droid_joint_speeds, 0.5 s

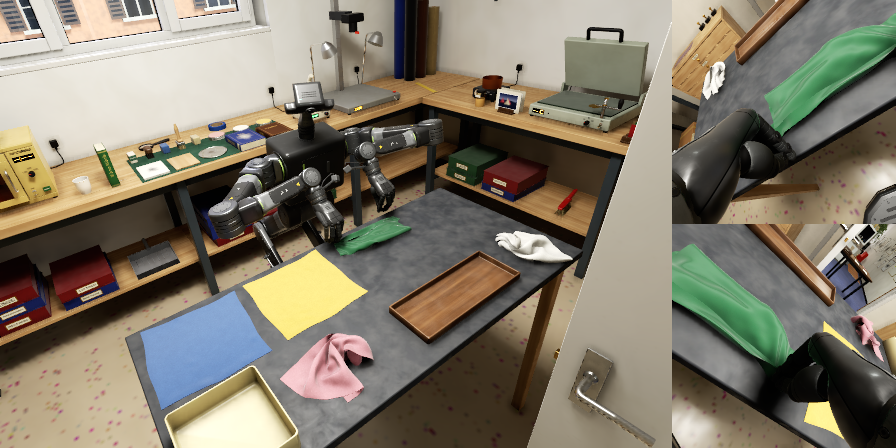R joints 99 48 -81 140 59 -95 86, 398 -133 28, 1 -1 -100, 100 6 1, 0, tips 14 45 124, 22 48 125, 4 53 126, -13 47 122, -28 49 110. L joints 111 40 -90 143 68 -96 103, 358 104 29, -5 0 -100, -100 -1 5, 0, tips 12 -49 122, 22 -46 124, 2 -51 126, -13 -47 122, -28 -50 109. Torso joints 176. Base. Camera 1365 -757 823, -71 46 -54, 58 81 -8

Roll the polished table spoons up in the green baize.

[0.01, 0.00, 0.00, 0.02, 0.00, -0.01, 0.01, 1.00, 0.000, 0.000, 0.000, 0.000, 0.000, 0.000, 0.000, 0.000, 0.000, 0.000, 0.000, 0.000, 0.000, 0.000, 0.000, 0.01, -0.01, 0.00, 0.02, 0.00, -0.01, 0.02, 1.00, -0.009, 0.059, 0.028, 0.007, -0.039, 0.018, -0.002, -0.019, 0.009, 0.000, -0.009, 0.000, 0.000, -0.007, 0.000, 0.000, 0.004, 0.000, 0.000]
